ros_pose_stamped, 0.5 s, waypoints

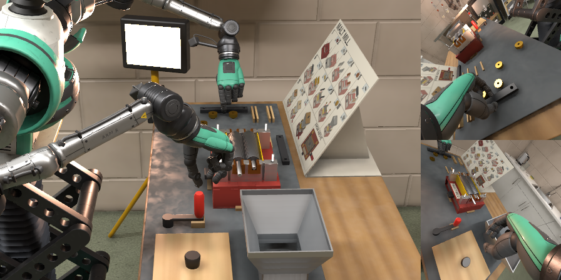R 415 -269 202, 0 0 -100, 82 57 0, 18, tips 15 31 124, 23 63 125, 6 64 125, -10 40 66, -21 39 60. L 486 378 30, 0 1 -100, 1 100 1, 4, tips 15 -33 124, 16 -61 124, 6 -44 63, -10 -41 57, -21 -40 52. Base. Camera 385 -1298 858, 3 87 -49, 100 -4 0
right_pose: {position: {x: 0.4149, y: -0.2694, z: 0.2025}, orientation: {x: -0.466, y: -0.885, z: 0.001, w: 0.002}}
right_gripper: {position: 0.0178}
right_thumb: {thumb_x: 0.0152, thumb_y: 0.0308, thumb_z: 0.1243}
right_index: {index_x: 0.0234, index_y: 0.0634, index_z: 0.1250}
right_middle: {middle_x: 0.0057, middle_y: 0.0637, middle_z: 0.1250}
right_ring: {ring_x: -0.0101, ring_y: 0.0402, ring_z: 0.0659}
right_little: {little_x: -0.0211, little_y: 0.0388, little_z: 0.0595}
left_pose: {position: {x: 0.4859, y: 0.3785, z: 0.0299}, orientation: {x: -0.007, y: -1.000, z: -0.003, w: 0.001}}
left_gripper: {position: 0.0039}
left_thumb: {thumb_x: 0.0152, thumb_y: -0.0334, thumb_z: 0.1236}
left_index: {index_x: 0.0156, index_y: -0.0610, index_z: 0.1239}
left_middle: {middle_x: 0.0065, middle_y: -0.0436, middle_z: 0.0631}
left_ring: {ring_x: -0.0095, ring_y: -0.0407, ring_z: 0.0571}
left_little: {little_x: -0.0214, little_y: -0.0404, little_z: 0.0518}
base: {forward: 0.0000, left: 0.0000, turn_left: 0.000}

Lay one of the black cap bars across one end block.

right_pose: {position: {x: 0.4146, y: -0.2696, z: 0.2029}, orientation: {x: -0.466, y: -0.885, z: 0.000, w: 0.002}}
right_gripper: {position: 0.0183}
right_thumb: {thumb_x: 0.0152, thumb_y: 0.0313, thumb_z: 0.1243}
right_ring: {ring_x: -0.0102, ring_y: 0.0402, ring_z: 0.0660}
right_little: {little_x: -0.0216, little_y: 0.0387, little_z: 0.0599}
left_pose: {position: {x: 0.4913, y: 0.3163, z: 0.1113}, orientation: {x: -0.007, y: -1.000, z: -0.003, w: 0.000}}
left_gripper: {position: 0.0000}
left_thumb: {thumb_x: 0.0165, thumb_y: -0.0474, thumb_z: 0.1188}
left_index: {index_x: 0.0177, index_y: -0.0483, index_z: 0.1195}
left_middle: {middle_x: 0.0065, middle_y: -0.0455, middle_z: 0.0626}
left_ring: {ring_x: -0.0102, ring_y: -0.0433, ring_z: 0.0556}
left_little: {little_x: -0.0213, little_y: -0.0413, little_z: 0.0509}
